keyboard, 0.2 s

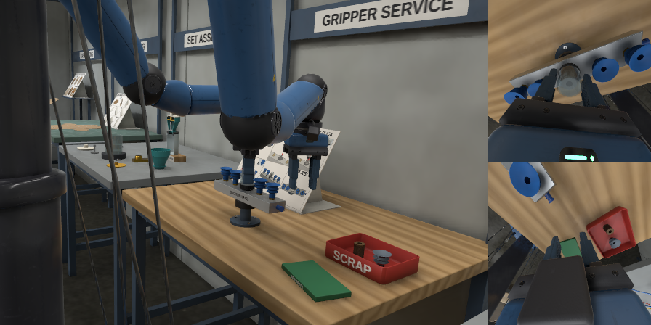R 153 218 947, 0 100 0, 98 0 18, 39. L 23 250 1134, 0 100 0, 6 0 -100, 48. Base. Camera 387, 1 18 98, 100 -5 0

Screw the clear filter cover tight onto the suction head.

L> q18
